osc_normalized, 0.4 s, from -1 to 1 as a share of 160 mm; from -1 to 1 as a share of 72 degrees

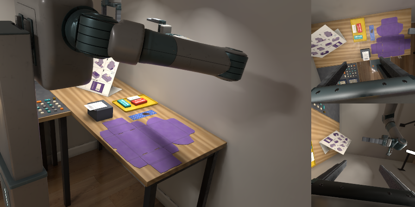R 581 158 533, 15 99 -2, 0 2 100, 128. L 490 383 519, 0 0 -100, 0 -100 0, 128. Base. Camera -283 -891 766, 62 67 -42, 76 -64 10

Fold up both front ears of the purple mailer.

[0.142, -0.348, -0.687, 0.059, 0.605, -0.305, -1.00, 0.000, 0.000, 0.000, 0.000, 0.000, 0.000, -1.00, 0.000, 0.000, 0.000]
